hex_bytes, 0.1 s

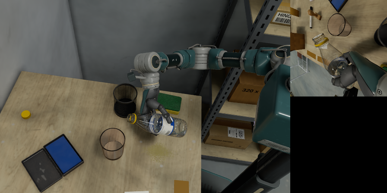R 116 820 447, 62 21 -75, -51 84 -19, 58, tips 15 13 124, 21 85 125, 4 88 125, -13 89 121, -28 82 109. Camera 2059, 6 82 57, 100 -7 0

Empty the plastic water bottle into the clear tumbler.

7FB8008048008008008BD800800800800800800800800800800800800800800800
